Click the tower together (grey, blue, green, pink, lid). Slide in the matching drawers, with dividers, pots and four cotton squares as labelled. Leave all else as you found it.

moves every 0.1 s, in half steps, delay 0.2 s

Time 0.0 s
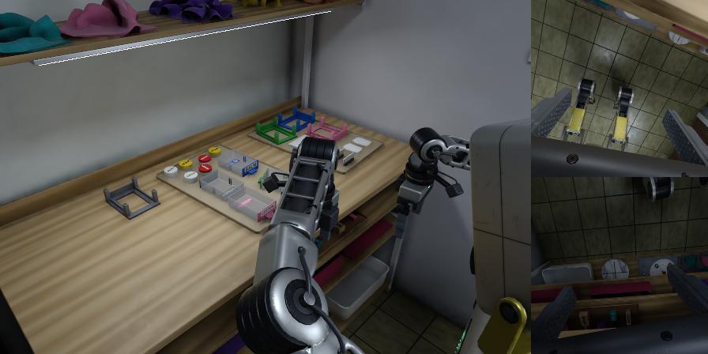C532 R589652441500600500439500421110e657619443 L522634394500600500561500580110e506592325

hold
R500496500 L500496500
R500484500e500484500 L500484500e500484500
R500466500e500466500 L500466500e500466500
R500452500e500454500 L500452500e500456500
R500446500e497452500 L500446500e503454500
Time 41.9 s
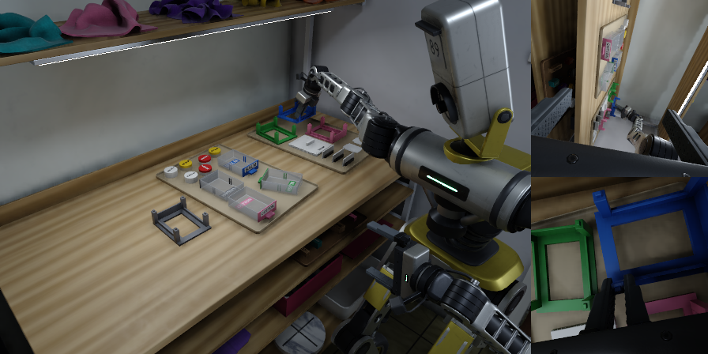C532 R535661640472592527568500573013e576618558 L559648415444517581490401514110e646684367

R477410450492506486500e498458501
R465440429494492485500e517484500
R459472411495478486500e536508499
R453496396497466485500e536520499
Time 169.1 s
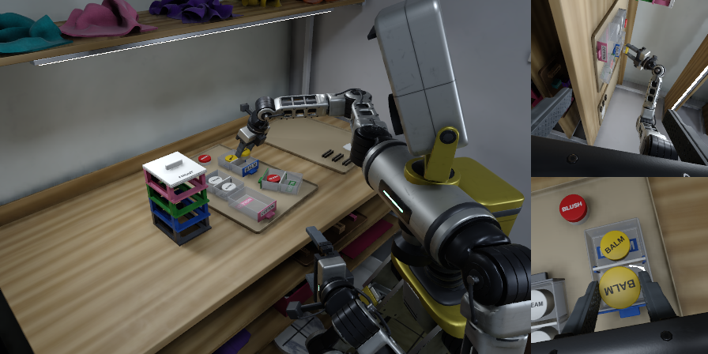C532 R481669557464588530564499577046e572615543 L525648411476517595496401517110e591683336

R500544500
R500524500
R500508500
hold
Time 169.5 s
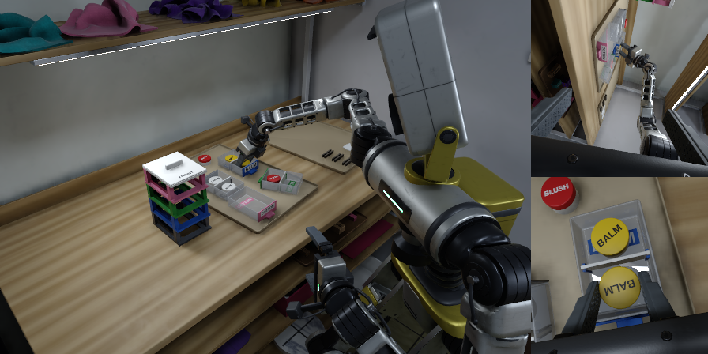C532 R480678557463588530564500577046e571614543 L525648411476517595496401517110e591683336

hold
R500500500500500500510
R500500500500500500504
hold
R500500500500500500497
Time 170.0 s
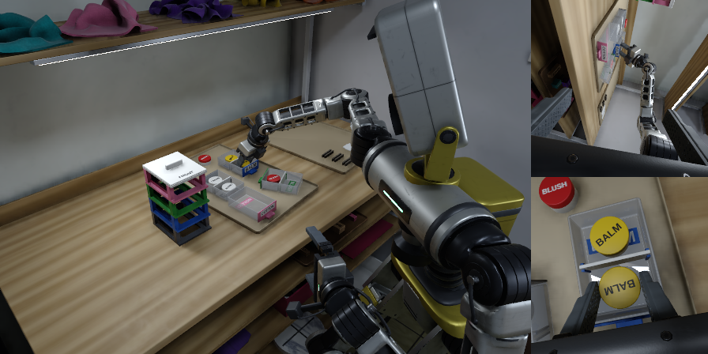C532 R480678557463588530564500577056e571614543 L525648411476517595496401517110e591683336

hold
hold
R500500500500500500496
hold
R500488500
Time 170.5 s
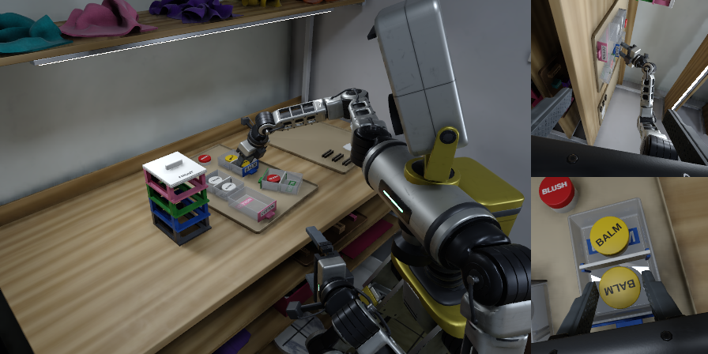C532 R480678557463588530564500577052e571614543 L525648411476517595496401517110e591683336

R500464500e512506499
R497444500500492500500e512508499
R493432500500482500500
R475444506500474500500
